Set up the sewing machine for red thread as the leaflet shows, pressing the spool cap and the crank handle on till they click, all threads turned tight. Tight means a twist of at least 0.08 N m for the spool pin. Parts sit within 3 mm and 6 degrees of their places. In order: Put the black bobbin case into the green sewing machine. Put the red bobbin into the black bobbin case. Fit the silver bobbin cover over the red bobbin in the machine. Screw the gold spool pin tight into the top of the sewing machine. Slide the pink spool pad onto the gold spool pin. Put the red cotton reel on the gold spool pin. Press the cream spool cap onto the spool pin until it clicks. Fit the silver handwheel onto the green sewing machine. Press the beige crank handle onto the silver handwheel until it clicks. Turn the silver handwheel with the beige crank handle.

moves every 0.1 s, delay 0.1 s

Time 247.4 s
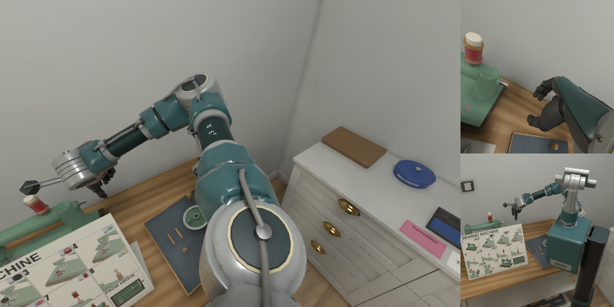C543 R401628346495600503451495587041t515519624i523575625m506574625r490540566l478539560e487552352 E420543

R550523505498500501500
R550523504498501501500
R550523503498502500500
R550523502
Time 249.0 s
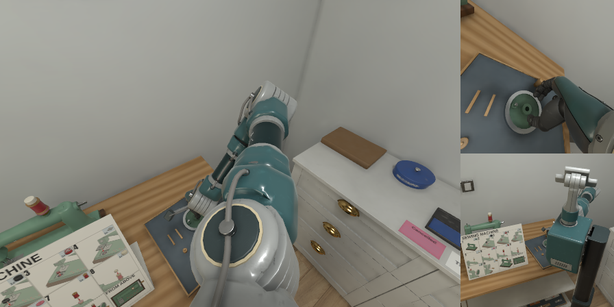C543 R467670352500600500455500589041t515519624i523575625m506574625r490540566l478539560e526558352 E420543

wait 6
R500500499
hold
hold
hold
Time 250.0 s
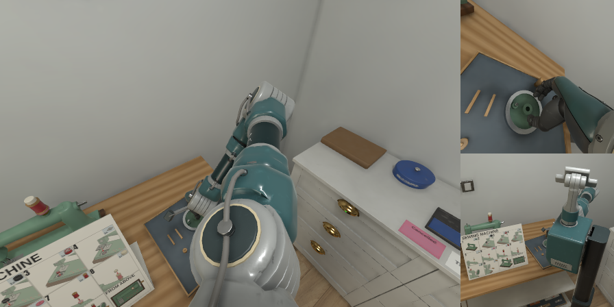C543 R467671352500600500455500589041t515519624i523575625m506574625r490540566l478539560e524558353 E420543

R500506498500499500500
R500513498500498500500
R500518498501498499500
R500519499501498500500
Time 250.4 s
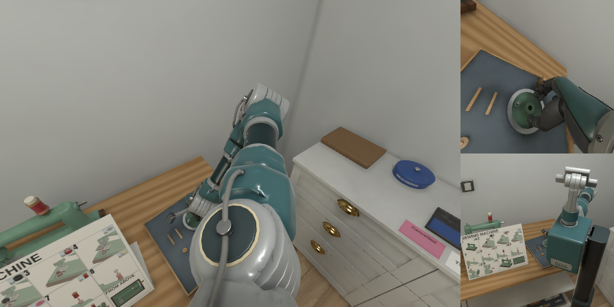C543 R467674352500600500453500588041t515519624i523575625m506574625r490540566l478539560e522559353 E420543

R500515499500499500500
R501509499e495505500
Re500503500
hold
